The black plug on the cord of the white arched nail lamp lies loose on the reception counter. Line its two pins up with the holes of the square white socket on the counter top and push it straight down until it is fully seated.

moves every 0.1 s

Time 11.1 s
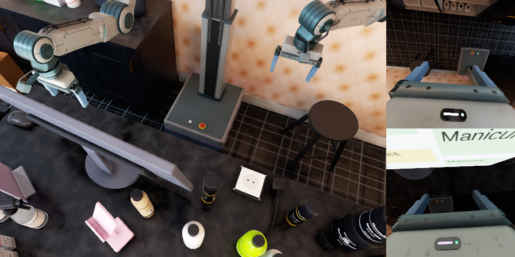C559 R397664379500600500408500540110e430643457 L580658398500600500408500540110e657621443

R499499502 L500498502
L499501494498500501500
L497506482494499502500
R500499501 L495512465489499504500
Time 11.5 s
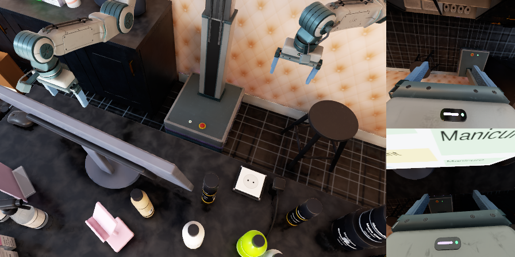C559 R397664379500600500408500540110e430643457 L580660395498600497408500540110e656622443

L492516450485498506500
L491519440483498507500
L489520435481497508500
L489521434481497507500
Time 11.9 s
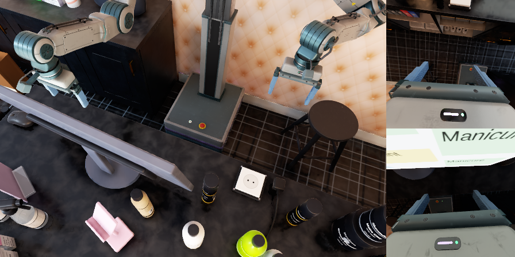C559 R397664379500600500408500540110e430643457 L576666376491597480407499538110e649635444

L488520434480497507500
L487520435481497507500
L486519435480497506500
L486519435481497506500
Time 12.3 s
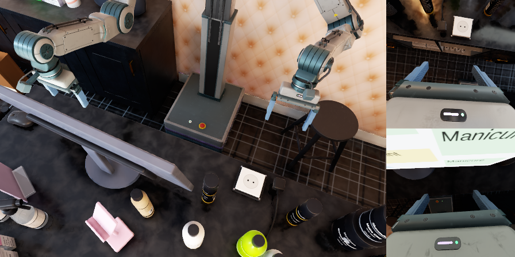C559 R397664379500600500408500540110e430643457 L572673355484590460406499535110e637648445

L486519434480497506500
L485519435481497506500
L485519435481497505500
L485515443483497504500
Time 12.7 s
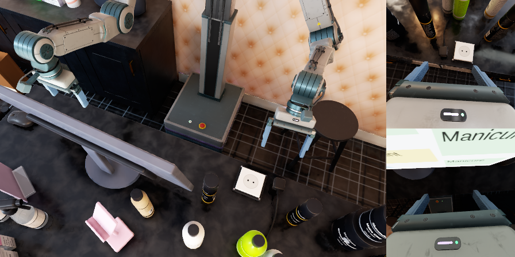C559 R397664379500600500408500540110e430643457 L567680334480579443405499532110e623658443

L488512453485498503500
L491507470490498502500
L495503484494499501500
hold
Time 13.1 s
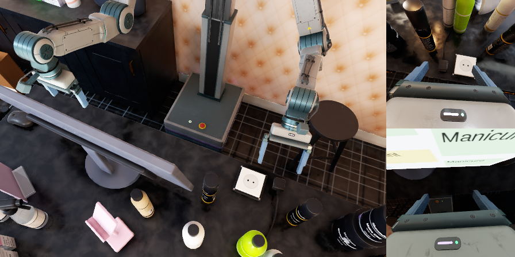C559 R397664379500600500408500540110e431643457 L564683324479573434405500530110e614662440

hold
hold
hold
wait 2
L500497502
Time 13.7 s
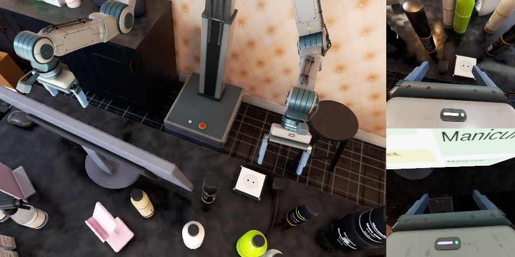C559 R397664379500600500408500540110e431643457 L564683324479572434405500530110e613663440

L500496503
hold
hold
hold
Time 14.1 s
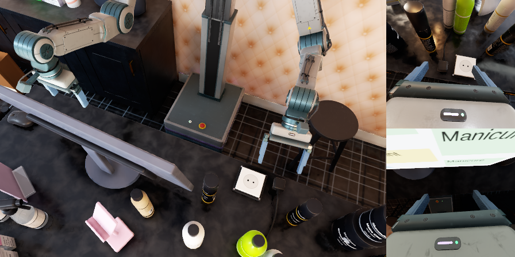C559 R397664379500600500408500540110e431643457 L564682324479572434405500530110e614662441

L500500500500500500460
L503506498500501500460
L507514494500501500460
L511524490501502500468
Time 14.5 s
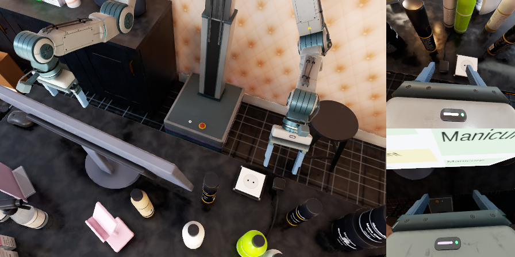C559 R397664379500600500408500540110e431643457 L566685323479572434405500531069e614662440

L513532487501502500500
L510538484501502500500
L506539484
L501532486
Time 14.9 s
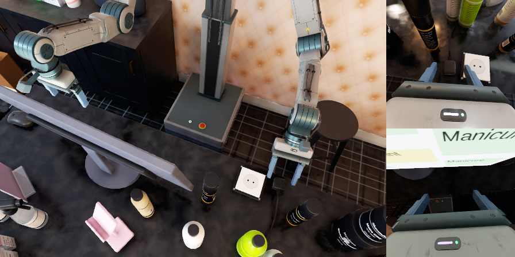C559 R397664379500600500408500540110e431643457 L569697317477573436406500533068e611663439

L499522491
L498511496
hold
hold
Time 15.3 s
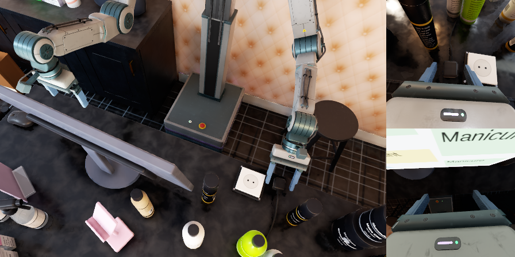C559 R397664379500600500408500540110e431643457 L568702315477573436406500533068e608664438

hold
hold
hold
L499499500500500500484
L499500499500500500460
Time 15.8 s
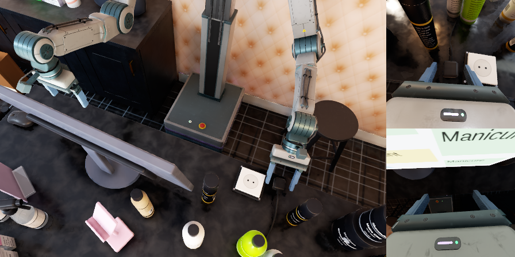C559 R397664379500600500408500540110e431643457 L568702315477573436406500533068e607664438

L499500499500500500460
L499499499500500500460
L499498500500500500460
L499498501500500500460
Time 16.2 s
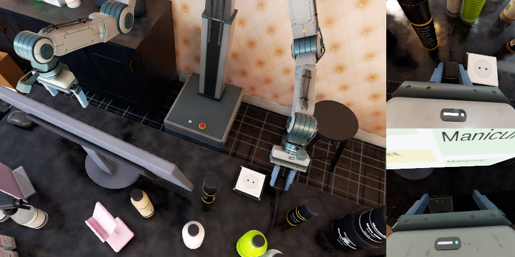C559 R397664379500600500408500540110e431643457 L568702314477573436406500533036e607664437

L499498501500500500490
L499497501500500500490
L499492501500500500490
L499486500
L496480500
L490477500499501500500
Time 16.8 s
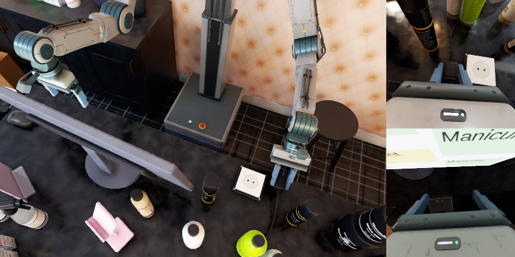C559 R397664379500600500408500540110e431643457 L568700314477573436406499533035e607663436

L480478502499502500500
L470481505499504500500
L461485507499505500500
L456490509499505500500
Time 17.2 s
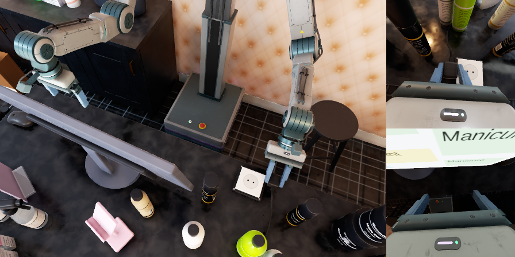C559 R397664379500600500408500540110e431643457 L560694315475573436407500536035e603664436

L457495509499505500500
L461499510499504500500
L471502509
L480504507
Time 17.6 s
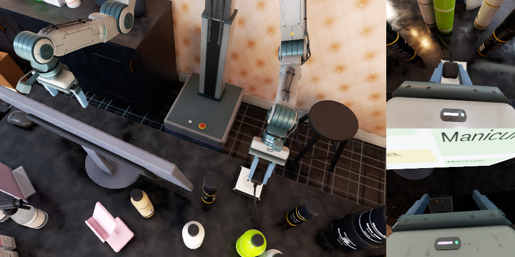C559 R397664379500600500408500540110e431643457 L547693318473572437408500540035e594668437

L490504505
hold
hold
hold
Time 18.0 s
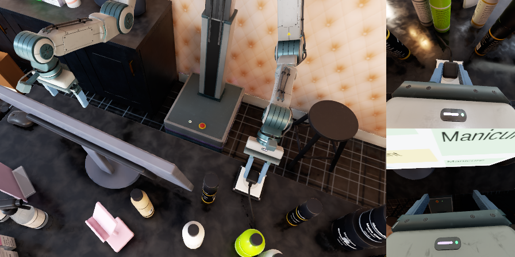C559 R397664379500600500408500540110e431643457 L545695319472572437408500540035e592669438

hold
L500500501
L500502500499500501500
L500504500
L500505501
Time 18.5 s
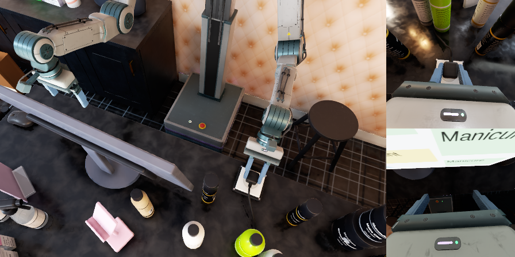C559 R397664379500600500408500540110e431643457 L545696318472572436408500540035e592669438

L500505501
L500506501
L500507501
L500509501501500500500
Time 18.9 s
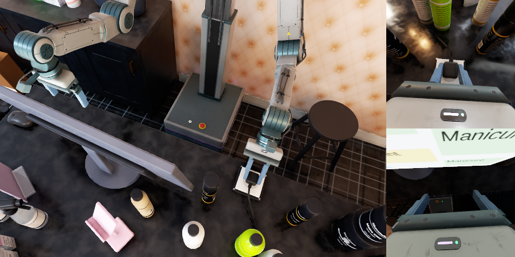C559 R397664379500600500408500540110e431643457 L545698319472572436408500540035e592669438

L499509501
hold
L499505501
hold
hold
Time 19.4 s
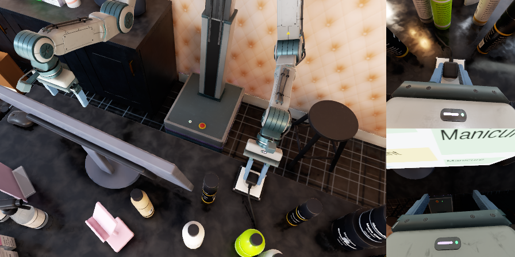C559 R397664380500600500408500540110e431643457 L545699319472572436408500540035e592669438

L499508501
L500512501
L500515501502501499500
L500517502
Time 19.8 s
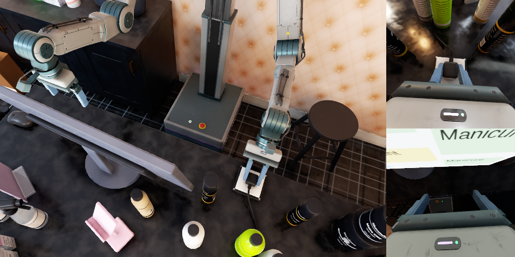C559 R397664380500600500408500540110e430643457 L545700319472572436408500540035e591669439

L500517502503501499500
L501521502
L501524502504501500500
L501527502505500499500
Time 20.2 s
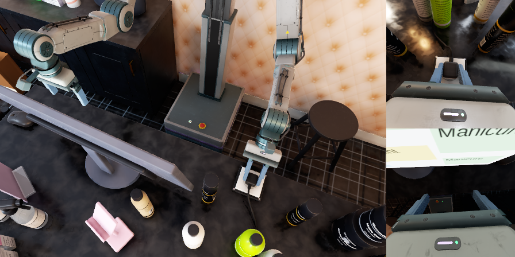C559 R397664380500600500408500540110e430643456 L545701319472571435408500540035e591669438

L501527502
L501526502
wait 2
L500513502503501500500
L499504501501501500500
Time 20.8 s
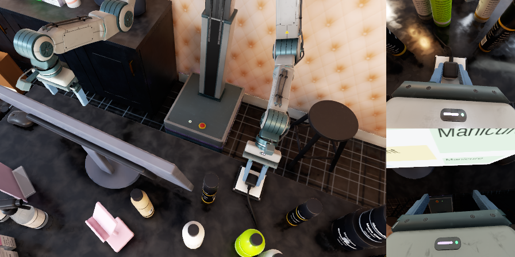C559 R397664380500600500408500540110e430643456 L545702319472572436408500540035e590669438

L499499501
L498495501500500501500
L498494501
hold
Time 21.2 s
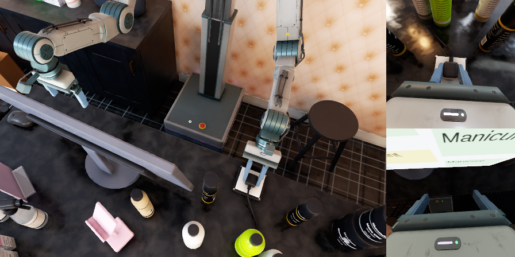C559 R397664379500600500408500540110e430643456 L545702318473572437408500540035e591670439

hold
hold
L498495501499501501540
L498497501
hold
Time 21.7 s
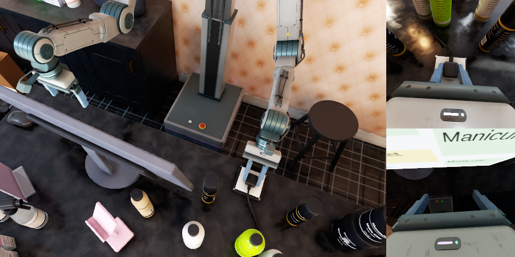C559 R397664379500600500408500540110e431643457 L545702318472572436408500540046e591669439

L499496501
L501493504500500500500
L503487507
L505474513
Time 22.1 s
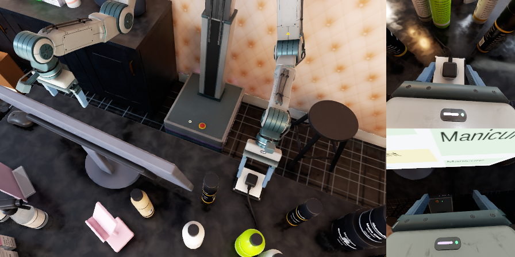C559 R397664379500600500408500540110e431643457 L545699319472572436409500540075e592669439

L507462519
R500498502 L509452523
L510448525
L510447525
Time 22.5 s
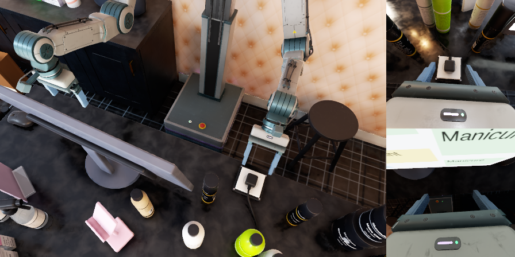C559 R397664379500600500408500540110e431643457 L548685326472572436408500540075e599668441

L510449524
L508457520
L505466516
L503480511
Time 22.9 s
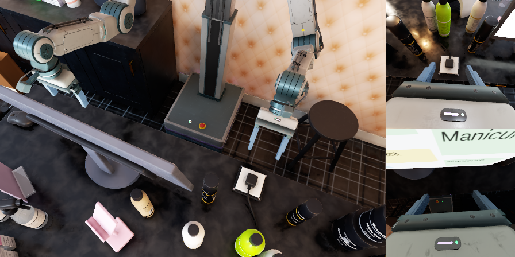C559 R397664379500600500408500540110e430643457 L551672332472572436408500540075e608665441

L501489506
hold
hold
hold
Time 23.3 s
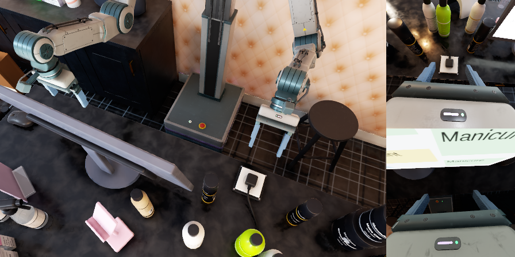C559 R397664379500600500408500540110e430643457 L551671333472572436409500540075e609665441

hold
hold
hold
hold
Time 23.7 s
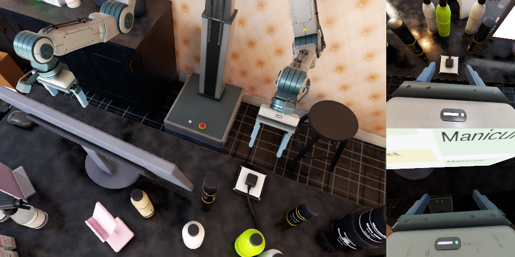C559 R397664379500600500408500540110e430643457 L551671333472572436409500540075e609665441

hold
hold
hold
hold
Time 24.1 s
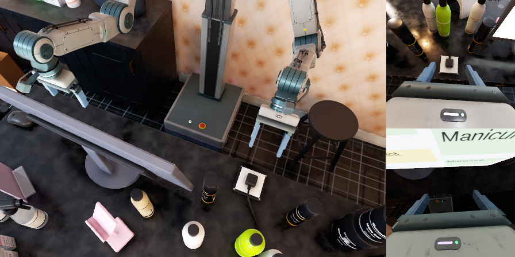C559 R397664379500600500408500540110e430643457 L551671333472572436409500540075e609665441

done
